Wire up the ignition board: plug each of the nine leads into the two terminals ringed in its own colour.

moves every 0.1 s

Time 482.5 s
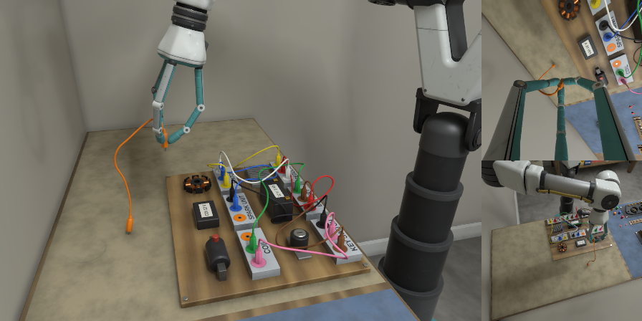C527 R464570408473596492566512426006t500490699i508504700m491503699e491487502

R563533501499499501500
R553544501500499501500
R545551499
R539551499e495522487
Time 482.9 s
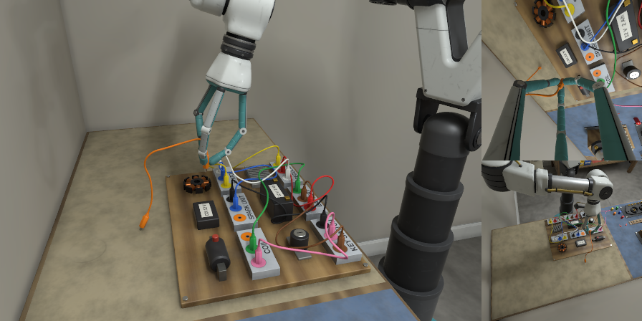C527 R482583408471595491567513427006t500490699i508504700m491503699e489492500

R536547499e495520486
R532539499e496516486
R529531499
R524524499
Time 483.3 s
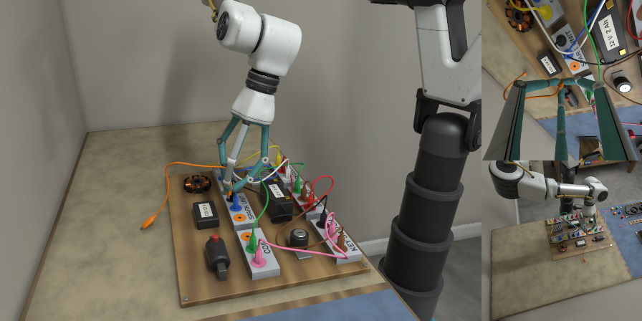C527 R493598408472595491567513427006t500490699i508504700m491503699e488498494

R518517499
R512509499
R507504500
Rt499514496i488491495m519487491
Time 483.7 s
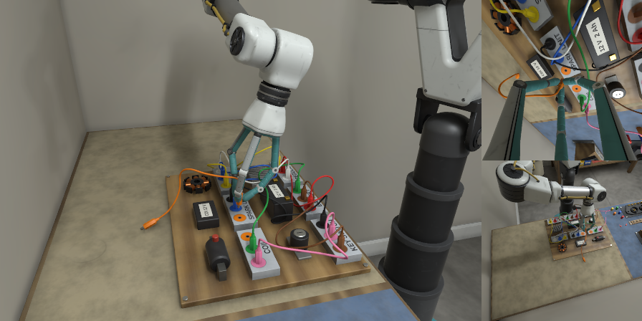C527 R497602408472595491567512427006t500490699i508504700m491503699e487501491

Rt499514496
Rt499514496
Rt499514495
hold
